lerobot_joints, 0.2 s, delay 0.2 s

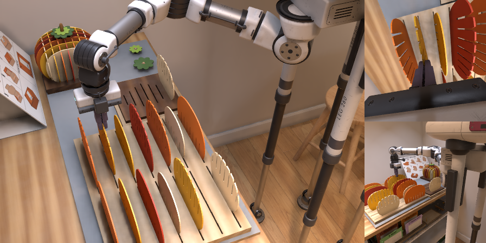R joints 40 103 -90 83 -77 92 -49, 819 17 181, 0 0 -100, -100 -2 0, 2. Torso joints 682. Base. Camera 926 901 1016, -26 -68 -69, -94 35 1
{"j1.pos": 40.3, "j2.pos": 103.4, "j3.pos": -90.1, "j4.pos": 82.6, "j5.pos": -76.8, "j6.pos": 91.8, "j7.pos": -48.6, "grip.pos": 2, "t1.pos": 682.0, "forward.pos": 0.0, "left.pos": 0.0, "turn_left.pos": 0.0}

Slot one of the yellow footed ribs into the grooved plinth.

{"j1.pos": 39.2, "j2.pos": 110.3, "j3.pos": -84.8, "j4.pos": 76.4, "j5.pos": -71.5, "j6.pos": 99.6, "j7.pos": -51.4, "grip.pos": 0, "t1.pos": 682.0, "forward.pos": 0.0, "left.pos": 0.0, "turn_left.pos": 0.0}
